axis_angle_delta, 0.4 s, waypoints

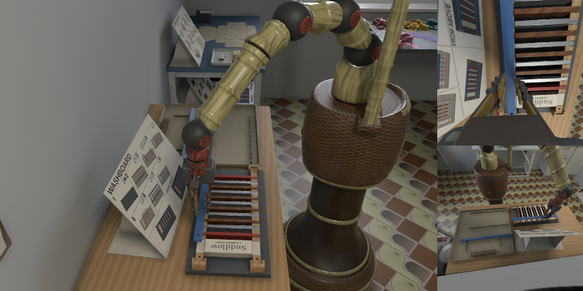R 457 602 111, 0 -1 -100, -97 -23 0, 23. Base. Camera 154 1376 950, 24 -77 -59, -96 -29 -1

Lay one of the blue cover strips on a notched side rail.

position: -1.6 3.8 -2.6; rotation: 0.77 0.15 0.62 0.8; gripper: 1.1
